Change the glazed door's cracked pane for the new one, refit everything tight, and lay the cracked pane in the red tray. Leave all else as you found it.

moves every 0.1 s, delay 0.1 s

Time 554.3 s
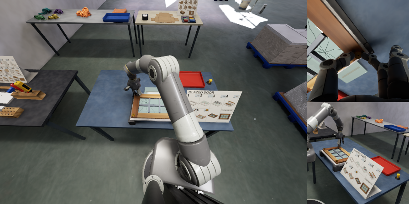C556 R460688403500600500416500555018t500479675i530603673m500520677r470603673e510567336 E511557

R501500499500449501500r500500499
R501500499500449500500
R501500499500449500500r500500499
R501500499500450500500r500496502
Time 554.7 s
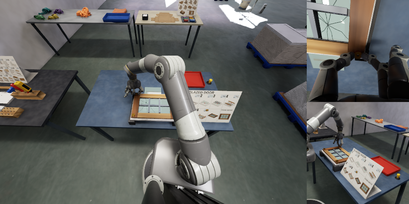C556 R460688403500600500403500477018t500479675i530603673m500520678r470602673e516568339 E511557

R501500499500450500500r500494503
R501500499500449500500t500508497i500503498m500485495r500497502
R501500499500449500500t500501499i500501500m500497499r500502499
R501501499500463500500t500499500m500501500r500504498e504501502
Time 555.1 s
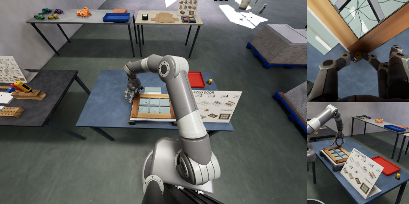C556 R460688403500600500448500415018t500478675i530603674m500520678r470598675e520570341 E511557

R501501500500502500500t500498500m500503500e492495495
R500501500500537500500t500497500i500500501m500503500e486493492
R499500500500550500500t500496500i500498501m500503500
R500499500500552500500i500502499m500503500r500504498
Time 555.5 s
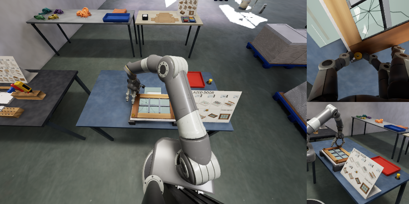C556 R460689403500600500435500424025t500475675i530604673m500523678r470601674e516569339 E511557

R501499500500551500500i500505497m500502500r500505497
R500500500500551500500t500499500i500512492r500513492
R500500500500552500500t500499500i500515489r500515490
R500500500500552500500i500510493r500515489
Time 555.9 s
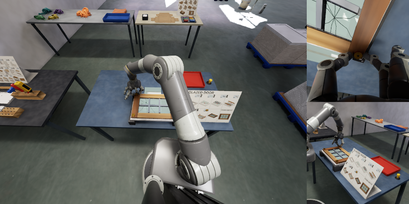C556 R460689403500600500400500495029t500473675i530607671m500526678r470610668e510567336 E511557

R500499499500552500500i500516487r500510492
R500499500500553500500i500512490r500507494
R500500500499553500500
R500500500499553500500i500508493
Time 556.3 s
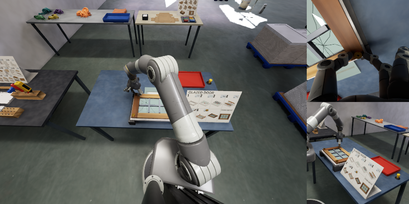C556 R460689403500600500429500570030t500472675i530618663m500526678r470623658e504566333 E511557

R501500500500553500500i500508493
R500500499500553500500i500505496r500501499
R500500499500553500500i500502498
R500500500500553500500
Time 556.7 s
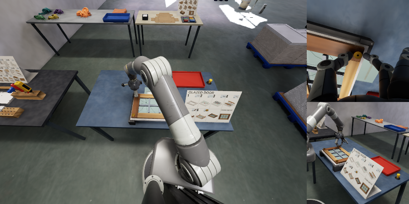C556 R459689403499600500504501600030t500472675i530624657m500526678r470624657e498566329 E511557

R500500500500553500500
R500500500500552499500
R500500500500552499500
R500500500500553500500
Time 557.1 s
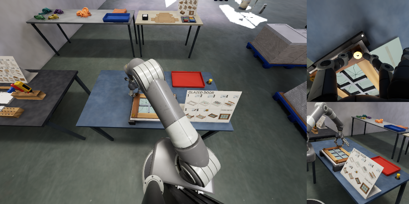C556 R460689403500600500576500565030t500472675i530625657m500526678r470625657e491567325 E511557

R501500499500553500500
R501500500500553500500t500502501m500496500
R500500500500553500500t500504501m500495500
R499500500500550500500t500504500m500495500
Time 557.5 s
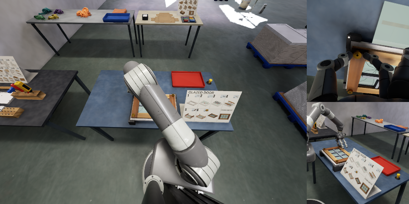C556 R460689403499600500599501486028t500473676i530625657m500524678r470625657e484569321 E511557

R500499500500532499500t500505500m500495500
Rt500506500m500499500
R500500500500501500500t500503499m500495498r500499501
Rt500509496i500495504m500485494r500494505
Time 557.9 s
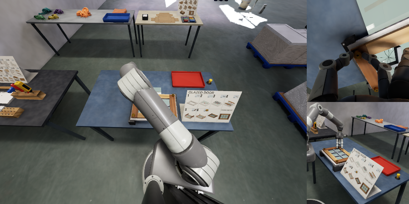C556 R459689403500600500586500449022t500477677i530625657m500522679r470625657e481571320 E511557

R501500500500497500500t500514494i500493506m500476490r500493506
R501500500500479500500t500516493i500493506m500475489r500492506
R501500500500458500500t500516494i500492506m500475490r500492506
R501499500500448500500i500492506r500492506
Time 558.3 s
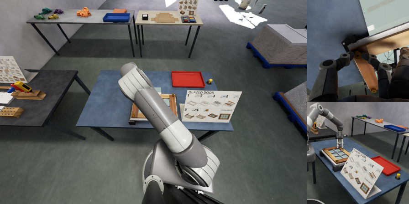C556 R460689403500600500596500471018t500478675i530618663m500519678r470617663e484569322 E511557

R501499500500446500500i500492506r500492505
R501500499500447501500i500492505r500492505
R501500499500447501500i500492505r500492505
R500499500500447500500i500493504r500492505
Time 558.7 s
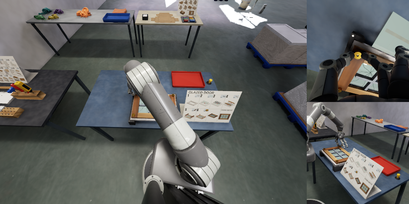C556 R460689403500600500586500551018t500478675i530608670m500519678r470607670e492567326 E511557

R500499500500447500500i500492504r500492505
R501500499500447501500r500492504
R501500499500447501500i500494503
R501500499500447500500i500495502
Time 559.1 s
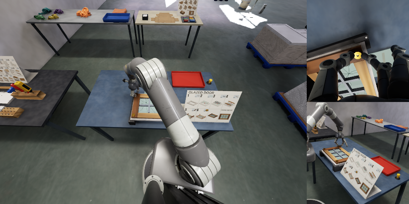C556 R460689403499600500520500598018t500478675i530599674m500519678r470598675e499565329 E511557

R501500500500447500500r500498501
R501500500500447500500
R501500499500447500500
R501500499500447500500
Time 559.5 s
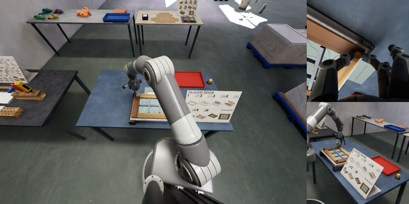C556 R459689403500600500441500581018t500478675i530595676m500519678r470595676e505566333 E511557

R501500500500447500500
R501500500500447500500
R501500500500447500500
R501500500500448500500
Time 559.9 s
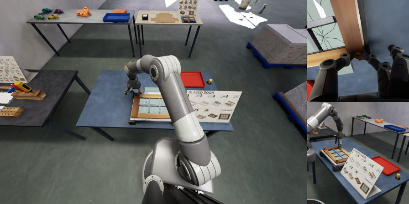C556 R460689403500600500401500510018t500478675i530595676m500520678r470595676e512567337 E511557

R501500500500449500500
R501500500500450500500
R501500500500450500500t500513495m500477490
R501500500500449500500t500506498m500489496
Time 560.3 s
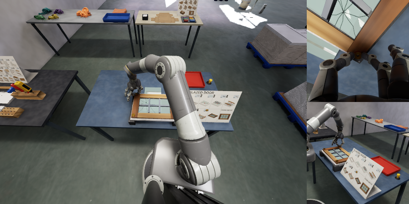C556 R460689403500600500423500436018t500478675i530595676m500520678r470595676e517569340 E511557

R501500500500450500500t500499500m500501500
R500500500500477500500t500498500m500501500
R500500499500519500500t500497500m500502500
R500500499500544500500t500496500m500503500
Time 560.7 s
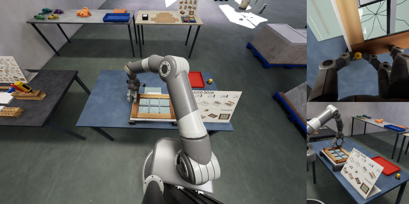C556 R460689403500600500460500408022t500477676i530595676m500522678r470595676e518570341 E511557

R500500500500551500500t500495500i500511494m500504500r500511494
R500500500500551500500i500517491m500504499r500517491
R500500500500551500500t500498500i500517490m500502499r500523486
R500500500500552500500i500515490r500516489
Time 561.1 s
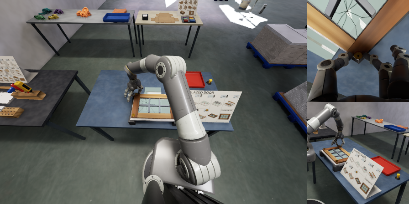C556 R460689403500600500407500463031t500472676i530607670m500526678r470608670e514568338 E511557

R500499500500552500500i500513491r500510492
R500499500500552500500i500510493r500505496
R500500499500553500500i500506495
R500500499499553500500r500505496
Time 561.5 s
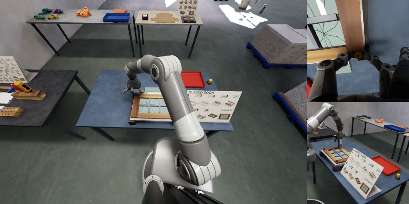C556 R460689403500600500409500542031t500472676i530623659m500526678r470619662e508566335 E511557

R500500500499553500500i500502498r500505496
R500500500500553500500i500504496
R500500500500553500500
R500499500500553500500r500502498
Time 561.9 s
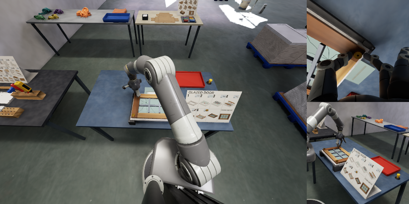C556 R460689403499600500471500596031t500472676i530622660m500526678r470623659e501566331 E511557

R501500500500553500500i500503497e482501489
R500500499500553500500
R500500499500552499500r500503497
R501500500500552499500i500503497
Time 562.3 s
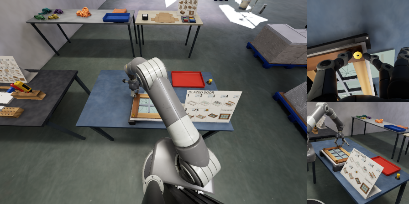C556 R460688403499600500552501586031t500472676i530621660m500526678r470622659e494566327 E511557

R500500500500553500500
R500500500500553500500t500505500i500504496m500494500r500502498
R500500500500553500500m500490500
R500500500500544500500
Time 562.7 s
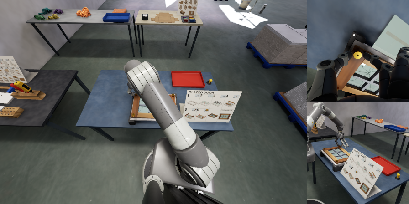C556 R460688403500600500598501520027t500474676i530620661m500524678r470622660e487568323 E511557

R500500500500523500500t500499500m500500501
Rt500505498i500504497m500494497r500502498
Rt500511496i500500499m500485493r500499501
Rt500516494i500496503m500476489r500495504
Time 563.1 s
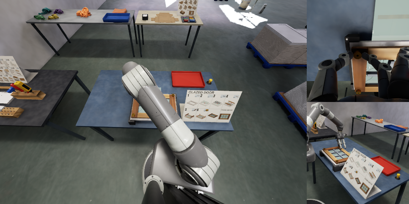C556 R460688403499600500599501489021t500476675i530621660m500520678r470621661e485569322 E511557

R500499500500491500500i500492506m500478491r500493506
R500499500500470500500t500515495i500492506m500477491r500492506
R500499500500453500500i500492506r500493505
R500499500500447500500i500492505r500495503
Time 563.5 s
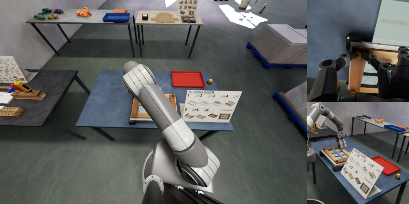C556 R460689403500600500598500520018t500478675i530613666m500519677r470612668e488567324 E511557

R500499499500446500500i500492505r500499501
R501499499500446501500i500492505r500501499
R501499500500447501500i500492505m500477490
R501499500500448500500
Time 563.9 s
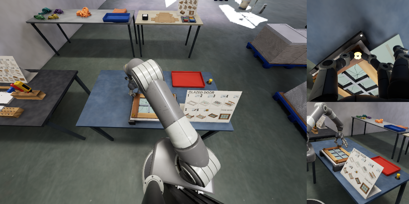C556 R460688403500600500550500586018t500478675i530604672m500519678r470605672e496566328 E511557

R501499499500447500500
R501499499500447500500
R501500500500447500500
R501500500500447500500
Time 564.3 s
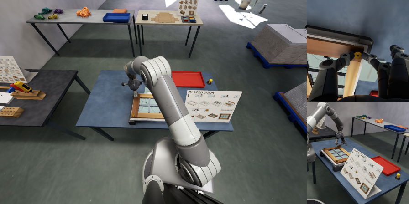C556 R460688403500600500470500596018t500478675i530599675m500520678r470603674e502565331 E511557

R501499499500447501500
R501499499500447500500
R501499500500447500500
R501500500500447500500
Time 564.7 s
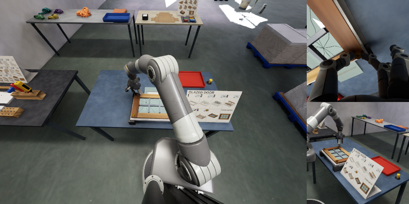C556 R459688403500600500409500542018t500478675i530599675m500520678r470603674e509566335 E511557

R501500500500447500500
R501499500500449500500
R501499500500449500500
R501500500500449500500
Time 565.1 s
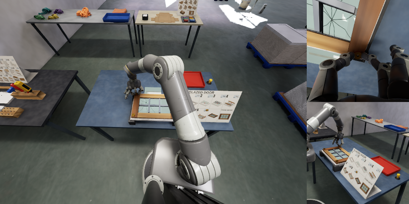C556 R460688403500600500407500463018t500478675i530599675m500520678r470603674e515568338 E511557

R501500500500450500500t500509497m500483494r500504498
R501499500500450500500t500503499m500495498r500501499
R501499500500457500500t500499500m500501500r500499500
R500500500500494500500t500498500m500502500r500499501
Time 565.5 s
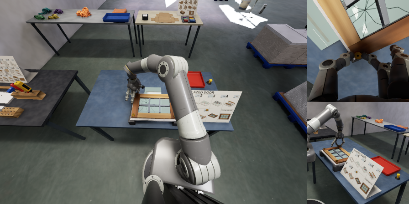C556 R460688403500600500460500408020t500478675i530599675m500521678r470604673e519570341 E511557

R500501499500532500500t500496500m500502500r500496502
R500500499500548500500m500502500
R500500500500552500500t500497500i500505497m500503500r500503499
R500499500500551500500t500499500r500504498
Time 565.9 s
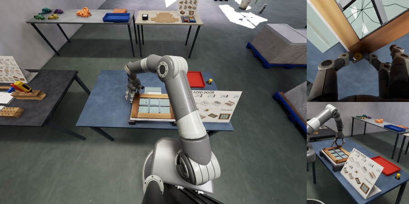C556 R460688403500600500424500436026t500474675i530599675m500524678r470599675e515568339 E511557

R500499499500551500500i500504498
R500500500500552500500t500499500i500511493r500512492
R500500500500552500500i500514490r500513491
R500499500499553500500i500513491
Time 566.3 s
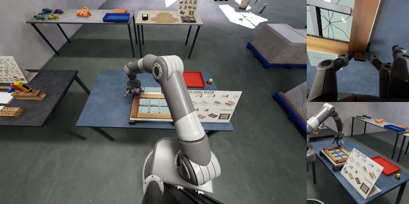C556 R460688403500600500401500511029t500473675i530609669m500526678r470609670e510566336 E511557

R500499499499553500500i500512491r500509492
R500500500500553500500i500508493r500508494
R500501500500553500500r500507493
R500500499500552500500t500499501i500503497r500505496
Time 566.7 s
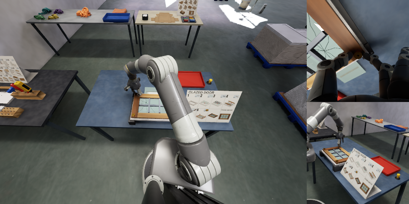C556 R460688403499600500441500581030t500473675i530622660m500526678r470621660e504566332 E511557

R500500500500553500500i500503497
R500500500500553500500t500499500i500503497
R500500500500552500500i500503497
R501500500500553500500i500503497
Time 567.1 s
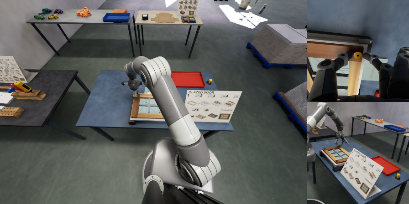C556 R460688403499600500520500598031t500472676i530619662m500526678r470624657e497565329 E511557

R501500499500553500500i500506495
R500500500500553500500
R500500500499553500500t500501500m500498500
R500500500499553499500t500510500i500503497m500495500
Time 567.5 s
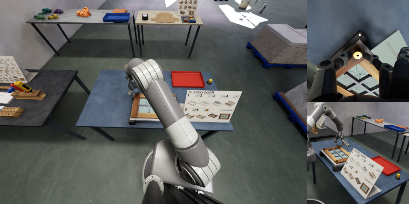C556 R460688403499600500586501550031t500472676i530623659m500526678r470624657e491567325 E511557

R500499500500552499500m500495500r500500499
R499499500501536500500t500505500m500495500
R501500500500514500500t500501499m500498499r500501499
R502500500500502500500t500506497i500501499m500488495r500498502
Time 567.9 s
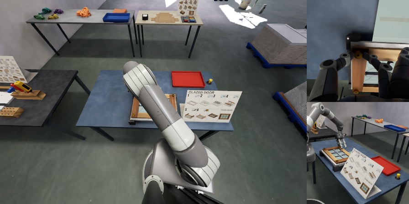C556 R460688403499600500599501489022t500477676i530622660m500523679r470624657e486568322 E511557

Rt500513495i500497502m500479492r500496504
Rt500518493i500494505m500476490r500493506
R500499500500483500500i500493506r500492506
R500499500500461500500t500514495i500494504m500482493r500492506
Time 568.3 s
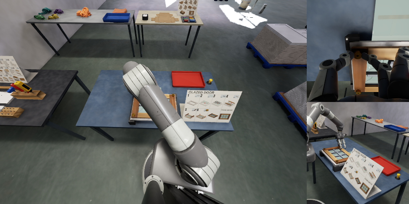C556 R460688403500600500600500493019t500477676i530615665m500519677r470619661e487568323 E511557

R501499500500449500500t500513496i500495504m500483494r500492506
R500499500500447500500t500514495i500495503m500480493r500492505
R500499500500447500500t500516494i500494504m500478491r500492505
R501499500500446501500r500492505
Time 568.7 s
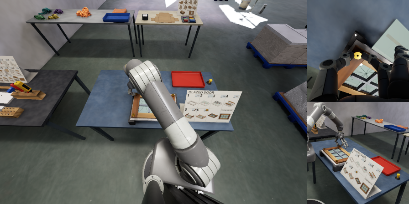C556 R460688403500600500576500564019t500478676i530608670m500520678r470609668e493566327 E511557

R501499500500446501500i500496502r500492505
R501499500500447500500i500498501r500492505
R501499500500447500500r500492504
R500499500500447500500i500497501
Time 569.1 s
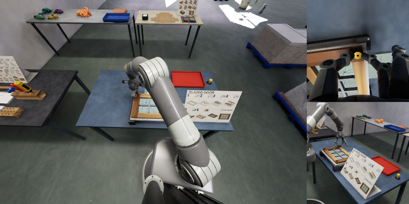C556 R460688403500600500503500600019t500478676i530603673m500520678r470600674e501565330 E511557

R501499500500447500500
R501500500500447500500
R501500499500447500500i500496502m500477490r500498501
R501499499499447500500i500495502
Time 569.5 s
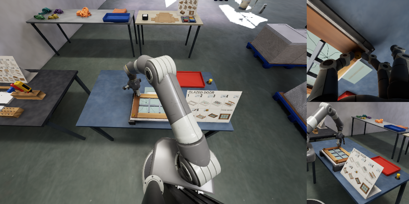C556 R460688403500600500428500569018t500478675i530600674m500520678r470596676e507566334 E511557

R500499500499447500500
R500500500500447500500
R501499499500448500500
R501499499500449500500
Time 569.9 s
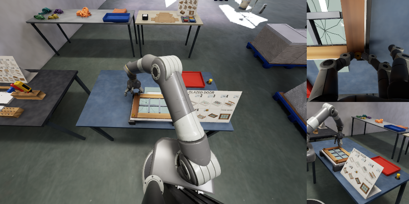C556 R460688403500600500400500493018t500478675i530595676m500520678r470594677e513567337 E511557

R501500500500450500500
R501499499500450500500
R501499499500449500500t500508497m500488496
R501500500500449500500t500501500m500499500
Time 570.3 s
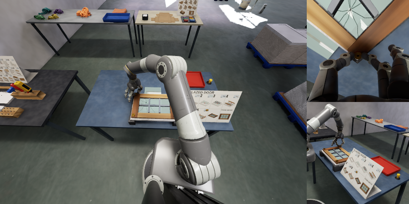C556 R460688403500600500435500424018t500478675i530595676m500520678r470594677e518569340 E511557

R501500500500470500500t500498500m500501500
R501500499500511500500t500497500m500502500
R500500499500541500500t500496500m500503500
R499500499500551500500
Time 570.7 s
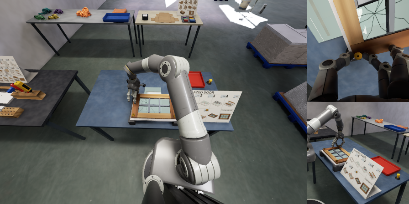C556 R460688403500600500448500415024t500476676i530595676m500523678r470594677e518569340 E511557

R500500500500551500500t500497500
R500499500500551500500i500510495r500510495
R500499500499551500500i500519489m500501500r500517491
R500500500500552500500i500520488r500517490
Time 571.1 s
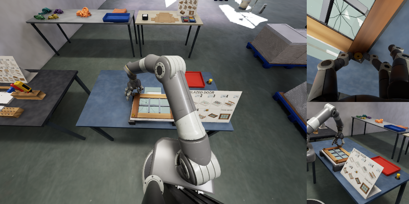C556 R460688403500600500402500478029t500473676i530600674m500525678r470599674e513567337 E511557

R500500500500553500500i500518488r500516489
R500499499500553500500i500511492r500514489
R500499500500553500500i500507494r500511491
R500500500500553500500i500503497r500507494
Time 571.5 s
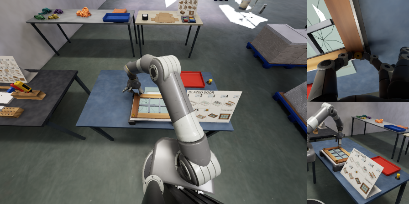C556 R460688403500600500418500557030t500472676i530622660m500526678r470619661e507566334 E511557

R500500500500553500500i500505496
R500500500500553500500i500505496
R500500500500553500500r500501499
R500500500500552500500
